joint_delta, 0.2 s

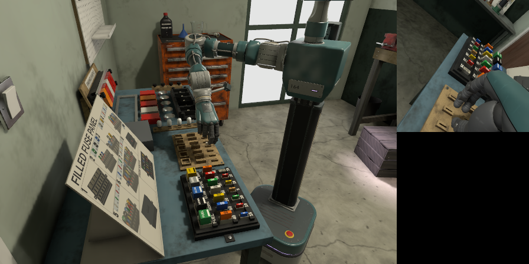R joints 106 77 -116 122 92 -37 -8, 461 -195 69, 6 6 -100, 65 75 8, 14, tips 15 32 124, 24 61 126, 6 61 126, -10 41 66, -21 39 59. Torso joints 643. Camera 1115 226 556, -70 -51 -51, -59 81 0

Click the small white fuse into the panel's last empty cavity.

R493561502519521484442500t500500500i500500500m500500500r500500500l500500500
